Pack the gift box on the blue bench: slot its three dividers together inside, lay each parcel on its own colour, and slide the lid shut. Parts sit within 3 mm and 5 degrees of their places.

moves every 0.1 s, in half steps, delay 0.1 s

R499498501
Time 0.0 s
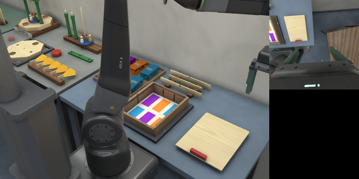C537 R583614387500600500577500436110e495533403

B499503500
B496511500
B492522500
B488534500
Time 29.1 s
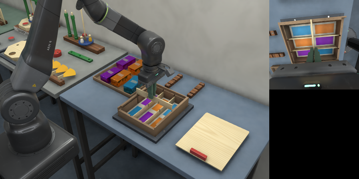C537 R512672469500600500434500425003e450546455

R497498500
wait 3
R497502500
R499504501
R499510501
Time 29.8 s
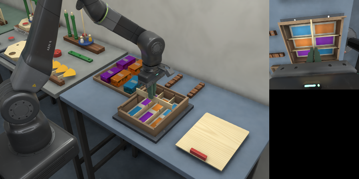C537 R512673470500600500434500425003e450546456

R499516499
R499528499
R497536500
R497538500
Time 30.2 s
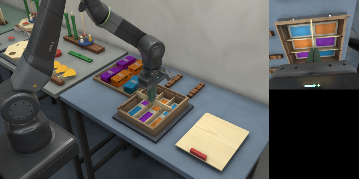C537 R512678470500600500434500425003e453549457

R497538500
R499534499
R499526499
R499514499
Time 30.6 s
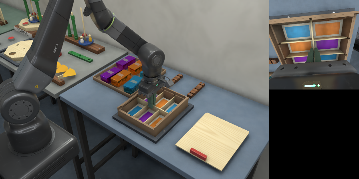C537 R512686469500600500434500425003e458552460

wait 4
R497500500500500500515
hold
hold
hold
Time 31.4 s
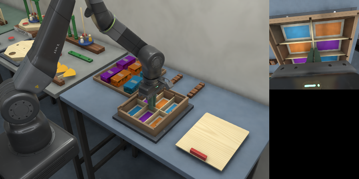C537 R512686469500600500434500425003e458553460

hold
hold
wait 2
R499482499
R499464501500500500540
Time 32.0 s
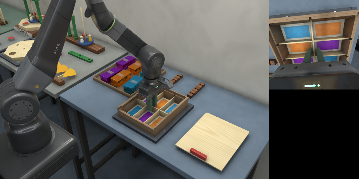C537 R512685469500600500434500425018e457552460

R497440508500496500540
R493428524500486500540
R487446561500466500540
R480476600500446500530
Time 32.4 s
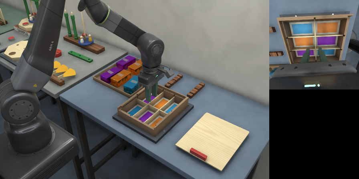C537 R511673476500600500444500417051e450547459

R479494624500434500500
R477498631500430500500
R476500630501428501500
R476500630501428501500
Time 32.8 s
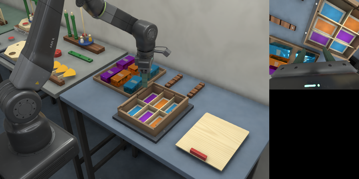C537 R507672503500600499492499400060e447551471

R477500631501428499500
R477500631501428499500
R476500627501430501500
R477500620501434501500
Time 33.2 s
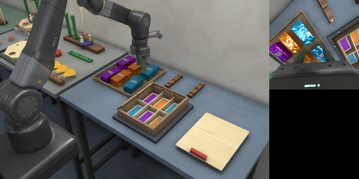C537 R502673528500600499538499407060e445556482

R482500604503442500500
R483502583501454499500
R491512551500472500500
R495518524500486500500
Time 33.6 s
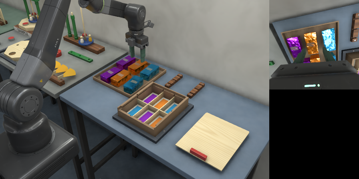C537 R499673549500600500570499429060e443563494

R498514507
hold
hold
hold
hold
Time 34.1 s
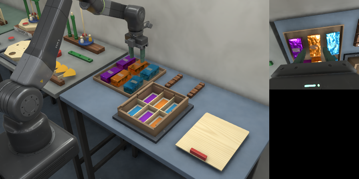C537 R499676551500600500573500431060e443566496

hold
R500498497
hold
R500500497
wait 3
R500512497
R500526497
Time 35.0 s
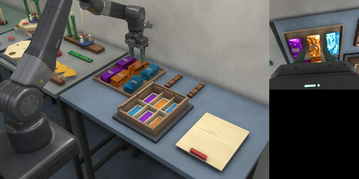C537 R499676551500600500573500431060e444566497

R501534499
R501532499
R500518497
hold
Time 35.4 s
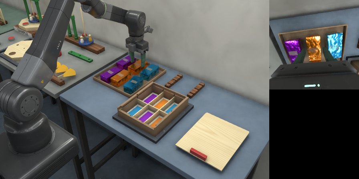C537 R499683550500600499573500431060e445569499

R499498499
R500498500501500501497
hold
hold
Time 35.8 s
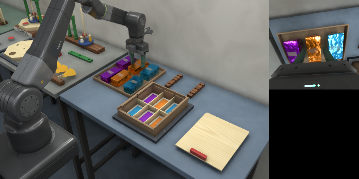C537 R499683550500600500573500431060e446569499

R499498499501500499497
hold
R499498499500500500497
hold
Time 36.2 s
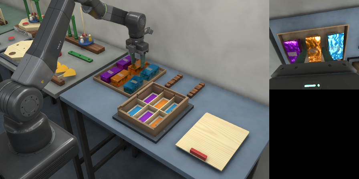C537 R499683550500600501573500431051e445569498

R500500497500500500497
hold
R499498499500500500497
R499498499
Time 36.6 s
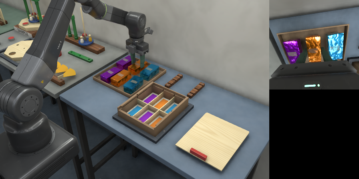C537 R499683550500600500573500431049e446569498

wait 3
R499486499
R499470499
R500444497
R502424493
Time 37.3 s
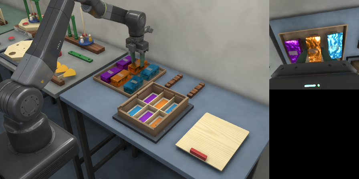C537 R499681550500600500573500431048e445568498

R510426465
R521444430500498500500
R531470400
R535492387
